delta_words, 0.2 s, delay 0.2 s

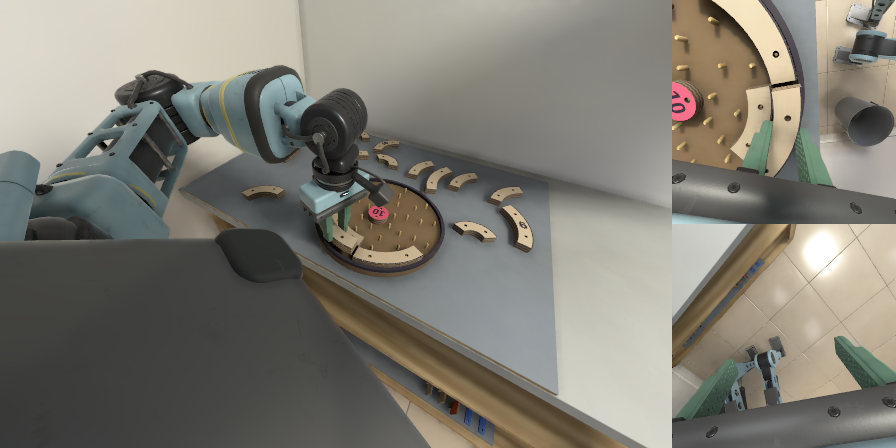R 375 226 -202, 0 100 0, 47 0 -88, 110. L -1 333 295, 0 100 0, -78 0 -62, 27. Base. Head 52 47. Camera 406, 0 73 68, 100 0 0

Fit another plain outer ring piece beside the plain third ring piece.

R right 0 L right 1 down 3 away 1 tipaway 0 close 1 B500500500
